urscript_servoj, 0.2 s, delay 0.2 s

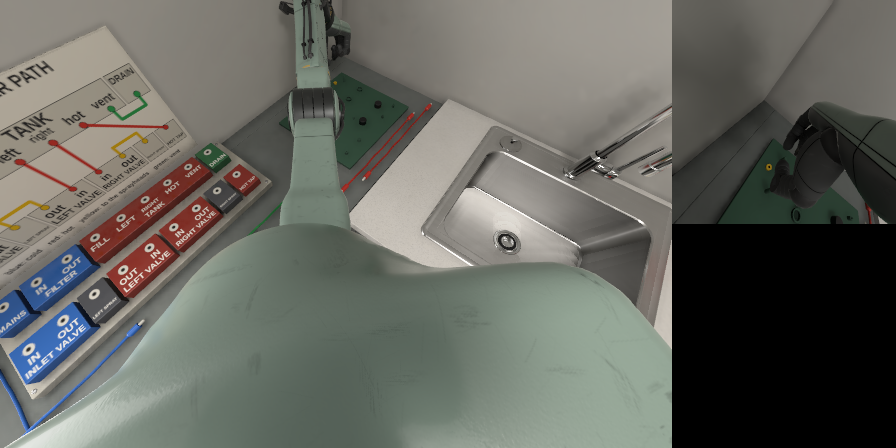R joints 16 72 36 -22 -78 35, 876 -286 985, -1 -1 -100, 62 -79 0, 9, tips 22 36 129, 24 77 131, 8 52 89, -13 49 79. Torso joints 516. Base. Camera 86 -20 1473, 38 -14 -91, -34 -94 0
servoj([0.2763, 1.2593, 0.6331, -0.3772, -1.3645, 0.6035])
rq_move(234)
set_thumb([0.022, 0.036, 0.129])
set_index([0.024, 0.077, 0.131])
set_middle([0.008, 0.052, 0.089])
set_ring([-0.013, 0.049, 0.079])
set_torso([0.516])
set_base([0.000, 0.000, 0.0000])

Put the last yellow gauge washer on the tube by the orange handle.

servoj([0.2860, 1.2244, 0.6463, -0.3660, -1.3417, 0.6054])
set_ring([-0.013, 0.048, 0.079])
set_base([0.000, 0.000, -0.0001])
